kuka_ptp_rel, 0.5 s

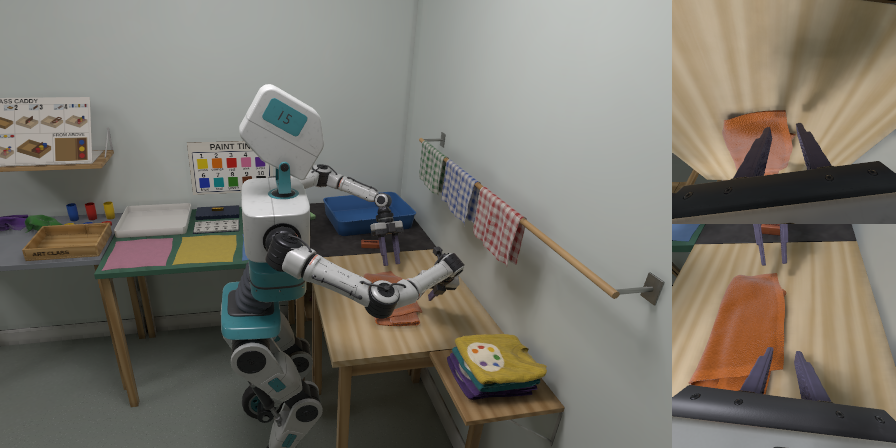R joints 70 33 -69 67 -78 79 125, 558 -114 64, -6 55 -83, 99 -8 -12, 40. L joints 83 49 -95 88 112 -58 133, 518 153 53, 5 -53 -85, 98 21 -7, 46. Torso joints 314. Base. Camera -33 -1416 1024, 18 88 -44, 98 -18 2

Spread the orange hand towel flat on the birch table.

R: PTP_REL {A1 -2.20, A2 -3.48, A3 -0.66, A4 -7.31, A5 0.74, A6 0.46, A7 -7.49}
L: PTP_REL {A1 -3.69, A2 -0.80, A3 0.24, A4 -2.31, A5 0.39, A6 2.11, A7 -3.39}
